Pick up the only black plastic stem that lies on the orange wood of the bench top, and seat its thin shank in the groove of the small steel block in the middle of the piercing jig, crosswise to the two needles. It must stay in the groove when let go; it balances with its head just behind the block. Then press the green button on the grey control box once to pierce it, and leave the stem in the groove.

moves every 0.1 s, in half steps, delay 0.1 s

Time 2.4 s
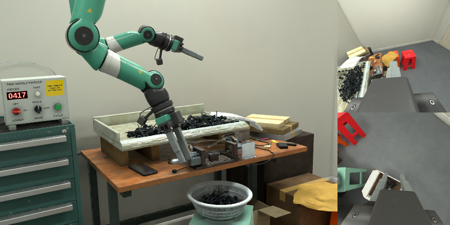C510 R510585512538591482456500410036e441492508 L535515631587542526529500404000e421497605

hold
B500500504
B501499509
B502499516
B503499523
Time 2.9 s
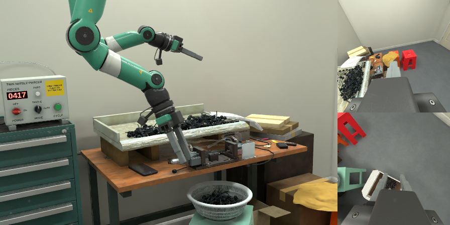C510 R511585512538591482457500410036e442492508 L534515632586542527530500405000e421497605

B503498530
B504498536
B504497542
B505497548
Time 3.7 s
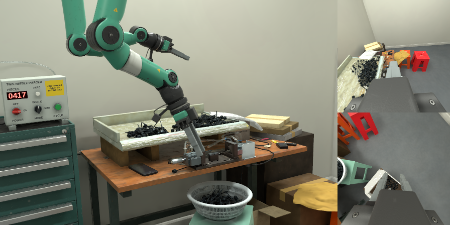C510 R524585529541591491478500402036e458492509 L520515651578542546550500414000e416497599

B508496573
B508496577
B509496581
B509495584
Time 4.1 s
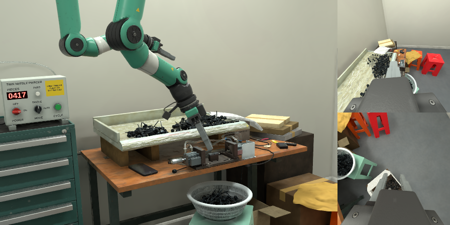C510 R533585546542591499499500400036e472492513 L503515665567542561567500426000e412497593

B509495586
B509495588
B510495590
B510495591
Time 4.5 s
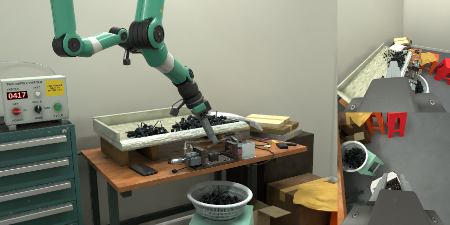C510 R538585568541591510523500403036e486492521 L481515676551542575583500444000e409497584

B510495591
B510496591
B510495591
B510495590
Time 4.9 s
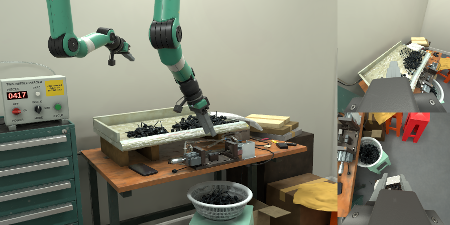C510 R537585592537591520547500412036e500492534 L455515682530542585594500467000e409497575

B509495589
B509496587
B509496584
B509495581
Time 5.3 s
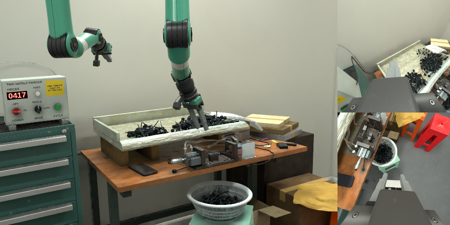C510 R531585615531591528567500426036e509492549 L428515681508542590600500491000e411497566

B509495578
B508496575
B508497570
B507497565
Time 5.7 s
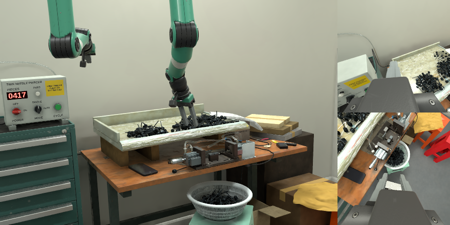C510 R520585633524591535582500443036e514492564 L406515675488542590599500514000e414497559

B506496560
B506496556
B505497550
B505498544
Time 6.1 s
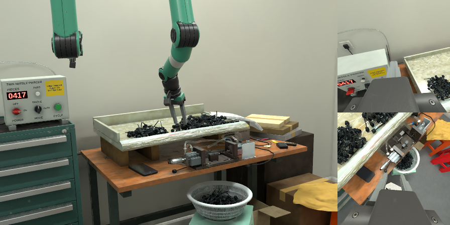C510 R510585646518591538591500458036e515492576 L390515667472542586595500531000e418497554

B504498537
B503498531
B502498525
B502499519
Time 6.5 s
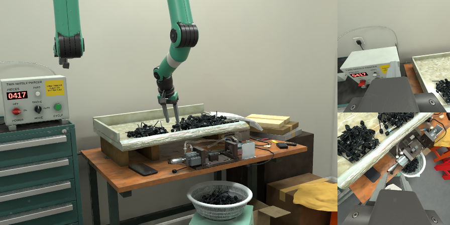C510 R502585653513591540595500468036e515492584 L380515660463542583591500541000e421497551

B502499512
hold
hold
hold
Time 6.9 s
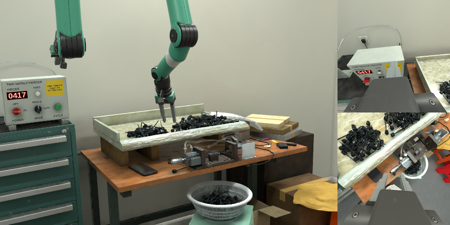C510 R499585655512591541596500472036e514492587 L377515658459542581589500545000e422497551

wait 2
R500502500 L500502500
R500512500e500512500 L500512500e500512500
R500524500e500524500 L500524500e500524500
R500540500e500540500 L500540500e500540500
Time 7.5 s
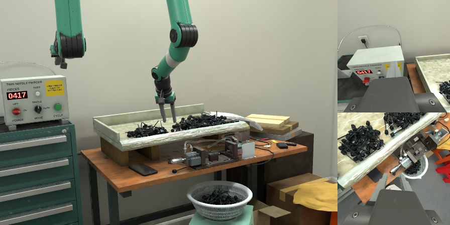C510 R499585655512591541596500472036e514492587 L377516658459542581589500545000e422497551

R500554500e499550502 L500554500e500550500
R500568500e497558508 L500568500e501556498
R500566500e496560505 L500568500e501558498
R500562500e499558502 L500564500e500558500
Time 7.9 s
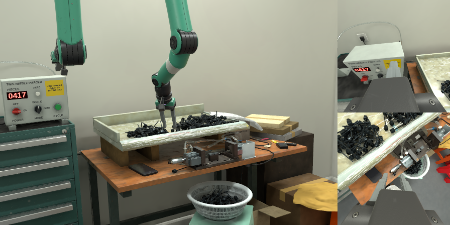C510 R499593655512591541596500472036e514499588 L377523658459542581589500545000e422504551

R500558500e500558500 L500556500e500558500
R500558500e500558500 L500556500e500558500
R500558500e500558500 L500556500e500558500
R500558500e500558500 L500558500e500558500
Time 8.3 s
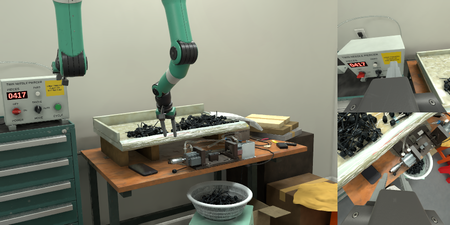C510 R499603655512591541596500472036e514509588 L377533658459542581589500545000e422513551

R500556500e500558500 L500558500e500558500
R500556500e501558498 L500556500e500558500
R500558500e501558498 L500558500e500558500
R500558500e501558498 L500556500e500558500
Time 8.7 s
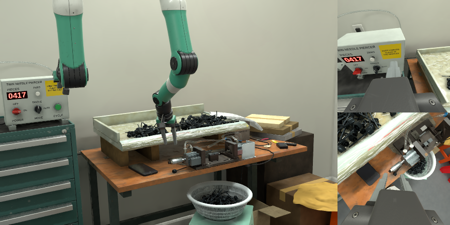C510 R499612655512591541596500472036e514518588 L377543658459542581589500545000e422522551

R500558500e500558500 L500558500e500558500
R500556500e500558500 L500556500e500558500
R500554500e501556498 L500554500e500558500
R500546500e505554494 L500546500e499558502
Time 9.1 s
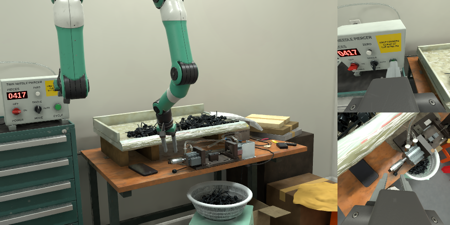C510 R499621655512591541596500472036e514527588 L377552658459542581589500545000e422531551

R500532500e505542494 L500532500e499544502
R500518500 L500518500
hold
hold
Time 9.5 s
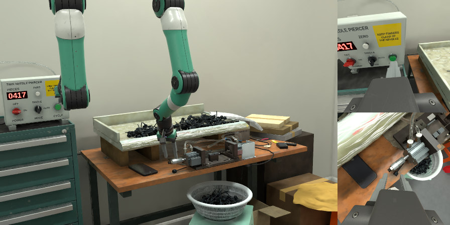C510 R499627655512591541596500472036e514534587 L377558658459542581589500545000e422539551

hold
hold
R506524492
R512546484
R516564489
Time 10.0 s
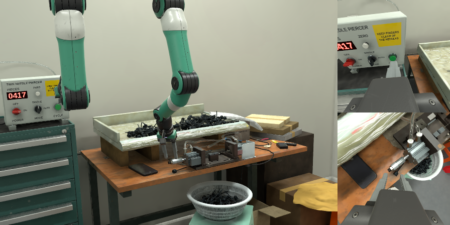C510 R499628655512591541596500472036e514535587 L377558658459542581589500545000e422539551

R512566501
R509558512
R508548516
R506538515
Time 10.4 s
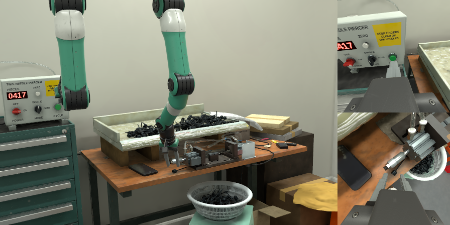C510 R501638654512591541596500472036e510536592 L377558658459542581589500545000e422539551

R504530511
R503524510
R502518507
R501512506
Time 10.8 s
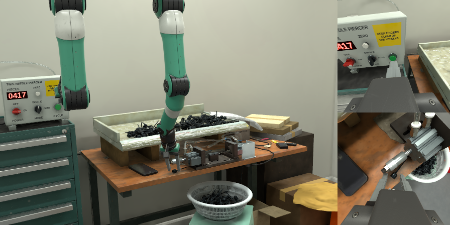C510 R502644656512591541596500472036e506538597 L377558658459542581589500545000e422539551

hold
hold
hold
hold
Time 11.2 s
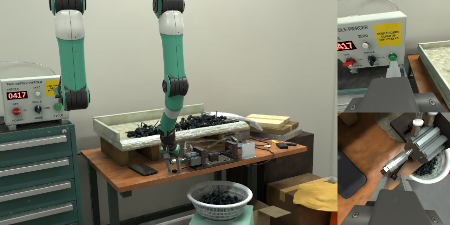C510 R502645657512591541596500472036e506538599 L377558658459542581589500545000e422539551

R500500500500502500497
hold
R500500500500500500497
hold
R501500498500500500497
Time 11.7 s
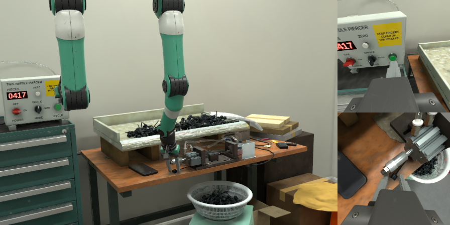C510 R502645657512591541596500471031e506538599 L377558658459542581589500545000e422539551

hold
R500500500500500500497
hold
R500500500500500500497
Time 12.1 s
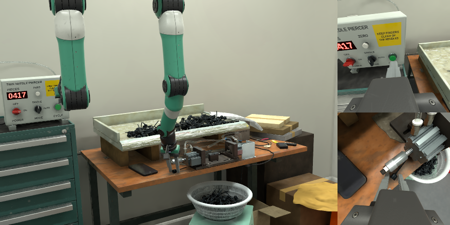C510 R502645657512591541596500472025e506538599 L377558658459542581589500545000e422539551

hold
R498500499
R494496498
R484494491
R471492483
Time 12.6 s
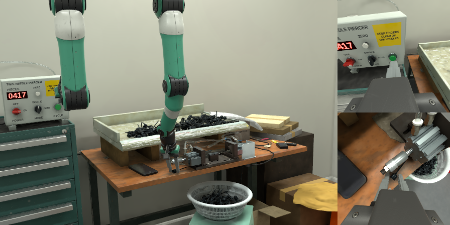C510 R502645657512591541596500472025e506538599 L377558658459542581589500545000e422539551

R458494476
R451496472
R453500472
R463502476
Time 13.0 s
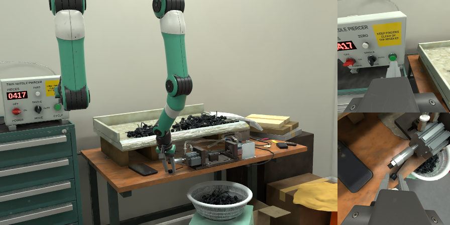C510 R496644653512591540596500471025e509538600 L377558658459542581589500545000e422539551

R475504483
hold
R492502497
hold
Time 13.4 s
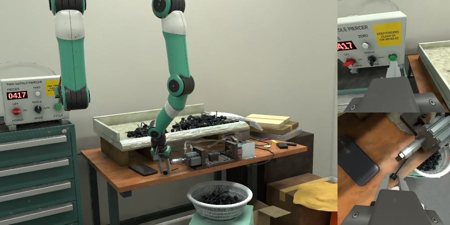C510 R492644650512591541596500471025e511538603 L377558658459542581589500545000e422539551

hold
hold
R500504500500500500496
R500506500500500500509
hold
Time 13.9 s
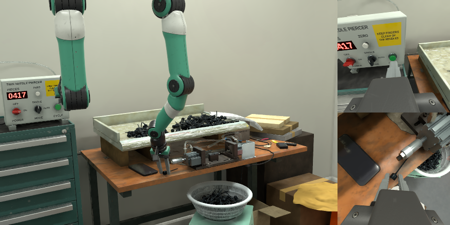C510 R491644650512591540596500471025e511538603 L377558658459542581589500545000e422539551

hold
hold
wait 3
R500500500500500500510
R500500500500500500509
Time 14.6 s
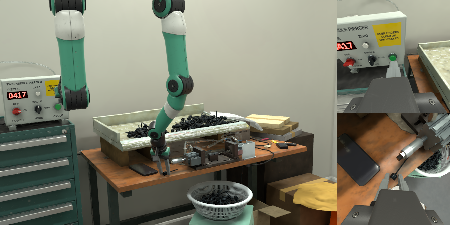C510 R491645650512591540596500472025e510538603 L377558658459542581589500545000e422539551

hold
hold
R501494498499504502500
R501482498497510508500
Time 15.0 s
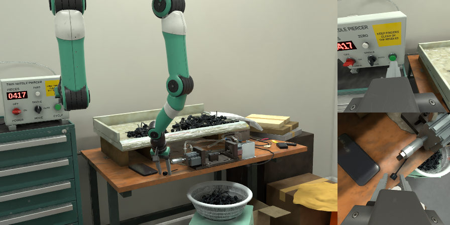C510 R491645650512591540596500472034e510538603 L377558658459542581589500545000e422539551

R506472499495518514500
R510466500493524520500
R514470505492530524497
R516476509489534527500
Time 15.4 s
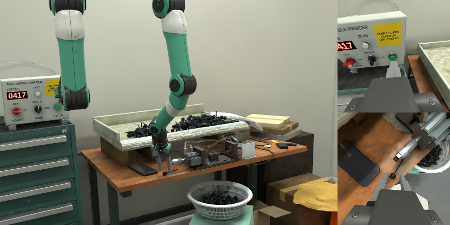C510 R492641650509593536592506462034e513538599 L377558658459542581589500545000e422539551

R517482513491536528500
R516488515491536528497
R515494514491534528500
R511498511489534527497
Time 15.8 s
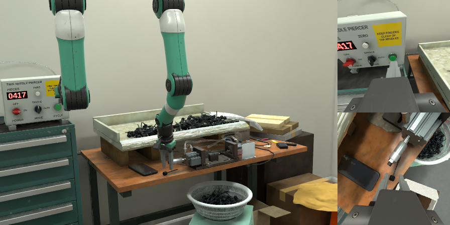C510 R495638652501595530582517445028e509537592 L377558658459542581589500545000e422539551

R507500510491532526500
R504502508492530524497
R502502504494522518500
R502502501496514512497
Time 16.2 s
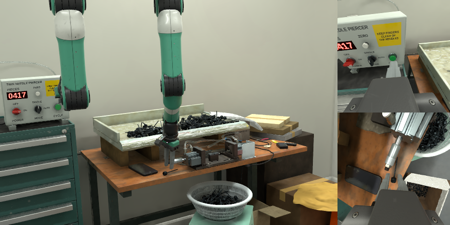C510 R496638653492596526568524430022e503537592 L377558658459542581589500545000e422539551

hold
R500500500499502502497
R500500500500500500500
R500500500500500500497
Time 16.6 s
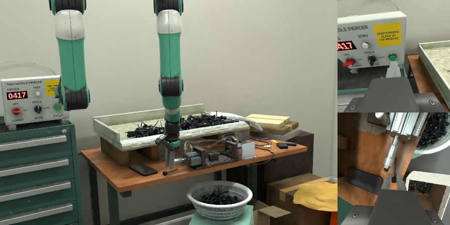C510 R496638653490596525564526427016e501537593 L377558658459542581589500545000e422539551

hold
hold
R501512498
R501524498
R500530500
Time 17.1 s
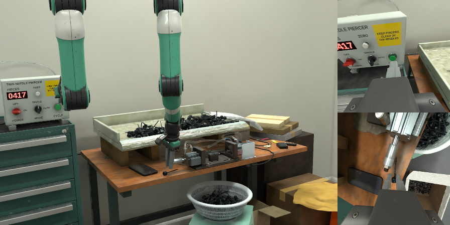C510 R496639653490596525564526427013e501537593 L377558658459542581589500545000e422539551

R499530502
R498524503
R498520506
hold
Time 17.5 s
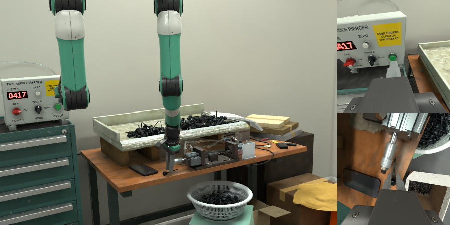C510 R496643654490596525564526427013e501538597 L377558658459542581589500545000e422539551

hold
R500502500
hold
hold
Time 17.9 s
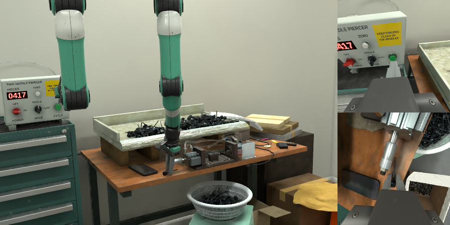C510 R496645654490596525564526427013e502538599 L377558658459542581589500545000e422539551

R500500500500500500496
hold
R500500500500500500496
R500500500500500500497
hold
R500500500500500500497
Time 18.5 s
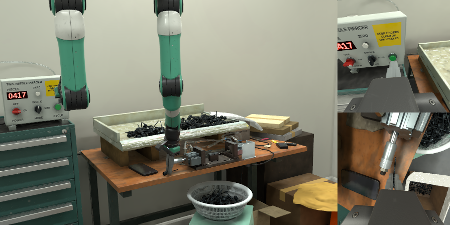C510 R496645654490596525564526427003e502538599 L377558658459542581589500545000e422539551

hold
hold
R501500498500500500504
R504494495
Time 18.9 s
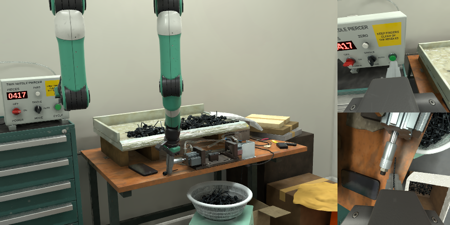C510 R496645654490596525564526427003e502538599 L377558658459542581589500545000e422539551

R512488491
R523478483
R534470476500502500500
R539454469502508501500
